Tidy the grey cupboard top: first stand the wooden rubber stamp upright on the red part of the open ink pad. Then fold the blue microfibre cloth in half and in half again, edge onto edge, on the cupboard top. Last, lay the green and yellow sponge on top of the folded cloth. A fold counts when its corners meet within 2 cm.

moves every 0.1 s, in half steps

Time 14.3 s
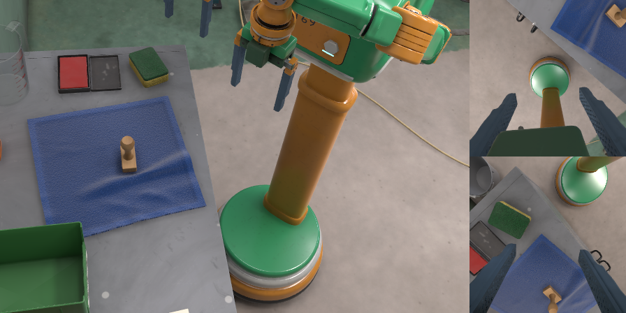C554 R498706482500600501582500443080e489659530 L531687420501600500417500556080e580638411

R504500501500500500482 L504500501
R497504491499500494500
R487512476496502485500
R473522453492504472500
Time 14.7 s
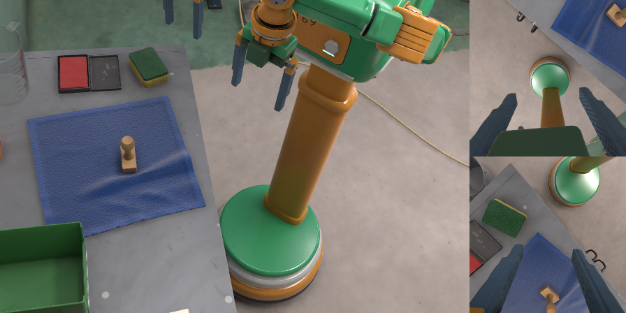C554 R496708479508600499582493443062e487661528 L532687420501600500417500556080e580638411

R460532431488506462500
R454538414485510455500e463598426
R456538404484512457500e473576415
R462532393485518467500e481546414
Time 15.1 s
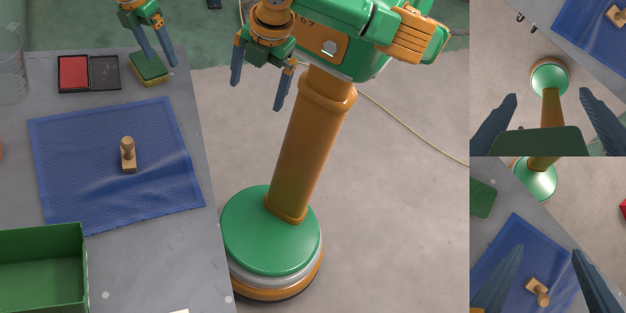C554 R486716460539591488570462440062e480678514 L531687420501600500417500556080e580638411

R467526386487526480500e486520419
R470524388494536497500e493512426
R475524399504546517500
R478524418516548531500
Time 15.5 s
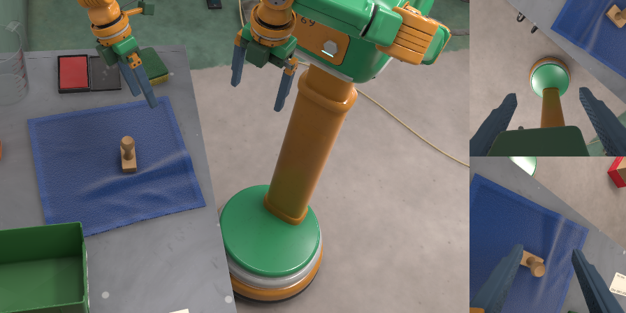C554 R480721438533592478552463423062e479682498 L531687420501600500417500556080e580637411

R481524436523546538500
R485522453527538536500
R485522463529534535500e513488429
R488518474526526530500e512476437
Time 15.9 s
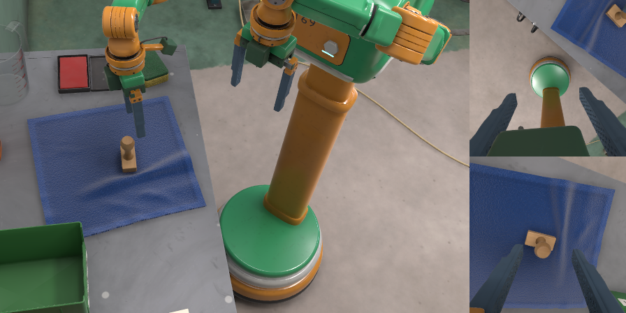C554 R476726428505600492536491407062e480681483 L531687420501600500417501556080e580637411

R492512485519518523500e511478457
R495504495510510514500e507488479
hold
R502500502
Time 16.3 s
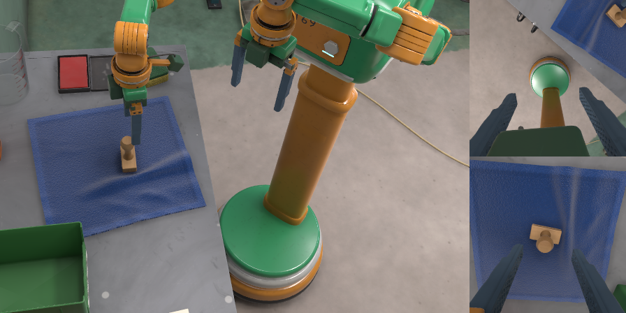C554 R474727427496600499530500405062e482678478 L531687420501600500417500556080e580637411

hold
hold
R504498499
R502502500
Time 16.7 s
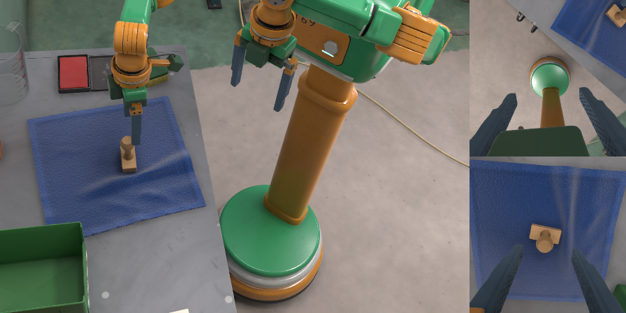C554 R474727427496600499530500405062e482678478 L531687420501600500417500556080e580637411

R493516503
R485532504
R488542502
R494546501
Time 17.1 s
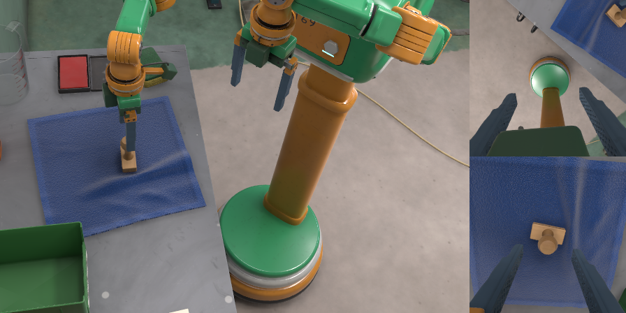C554 R471734427497600499530500405062e482680478 L531687420501600500417500556080e580637411

R500548500
R502548500500502502500
R502542500
R502534500
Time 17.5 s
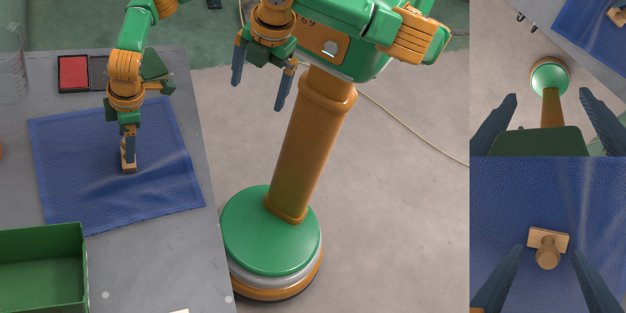C554 R471744427496600499530500405062e483684478 L531687420501600500417500556080e580637411

R502518500
hold
hold
hold
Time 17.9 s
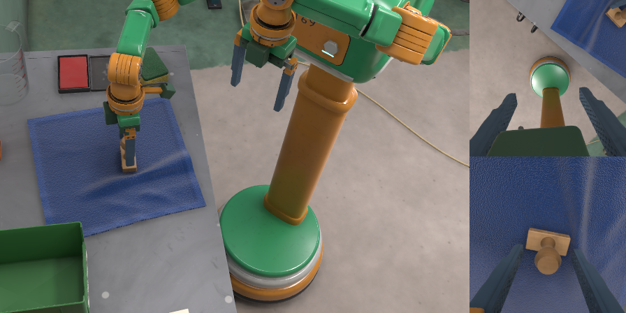C554 R471746427496600499530500405062e483685478 L531687420501600500417500556080e580637411

hold
R504498503
R506498503
hold
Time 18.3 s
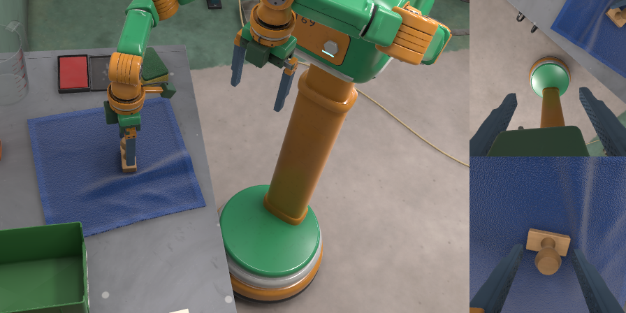C554 R471746427496600499530500405062e483685478 L531687420501600500417500556080e580637411

hold
R504498501500500500460
R504498501500500500460
R504498501500500500463
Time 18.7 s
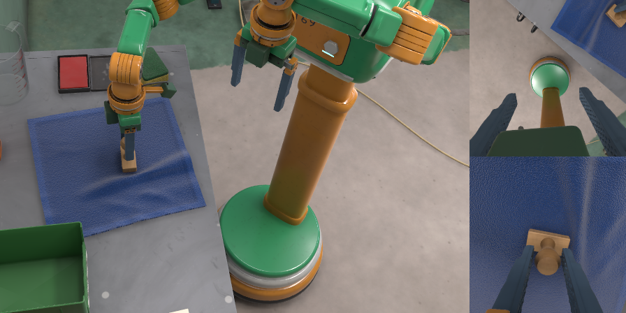C554 R471746427496600499530500405027e483685478 L531687420501600500417500556080e580637411

hold
hold
hold
R501478504500500500492
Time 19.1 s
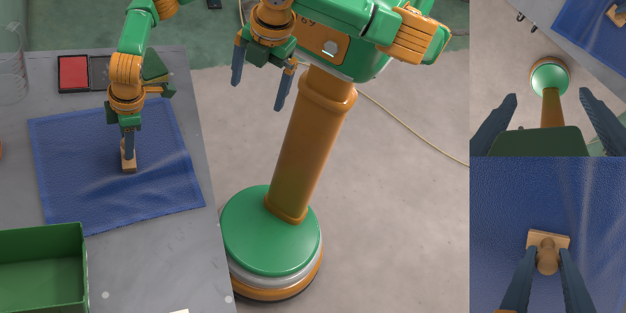C554 R471745427496600499530500405027e483685478 L531687420501600500417500556080e580637411

R499458508
R488446526
R474444549
R459462569
